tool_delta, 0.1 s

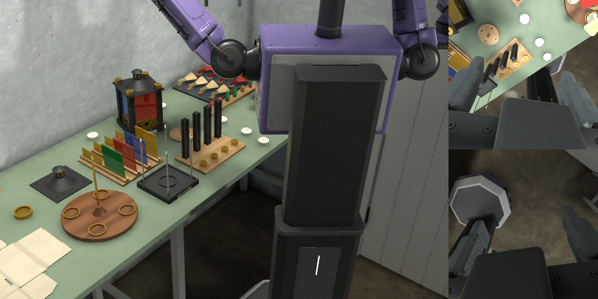R 690 716 1573, 0 100 0, 100 0 3, 94. L 6 549 1679, 0 100 0, 100 0 3, 94. Base. Camera 986, 1 55 83, 100 -2 0

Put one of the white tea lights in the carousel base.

R498500499500500500500 L498500499500500500500 B506500500
